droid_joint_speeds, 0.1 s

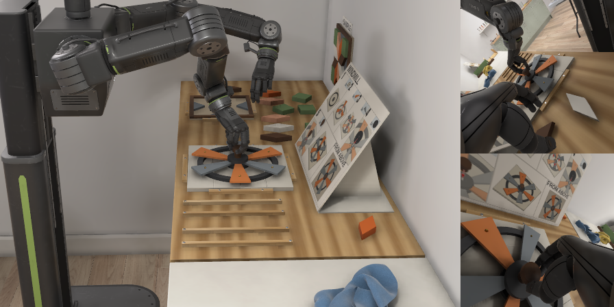R joints 109 0 -130 104 79 -78 150, 461 -25 64, 0 0 -100, 70 -72 0, 19, tips 9 23 104, 13 58 105, 2 51 103, -9 36 47, -18 35 42. L joints 92 45 -103 66 135 -80 -96, 545 240 124, 0 -2 -100, 33 94 -1, 49, tips 13 -9 104, 20 -70 105, 6 -70 105, -9 -34 55, -18 -33 50. Torso joints 689. Base. Camera 340 -1679 787, 6 91 -41, 100 -6 1

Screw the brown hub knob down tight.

[-0.01, 0.00, 0.00, -0.02, 0.00, 0.01, -0.02, 0.97, 0.000, 0.000, 0.000, 0.000, 0.000, 0.000, 0.000, 0.000, 0.000, 0.000, 0.000, 0.000, 0.000, 0.000, 0.000, -0.01, -0.02, 0.00, -0.04, 0.01, -0.01, -0.02, 0.39, 0.000, 0.000, 0.000, 0.000, 0.000, 0.000, 0.000, 0.000, 0.000, 0.000, 0.000, 0.000, 0.000, 0.000, 0.000, 0.000, 0.000, 0.000, 0.00]
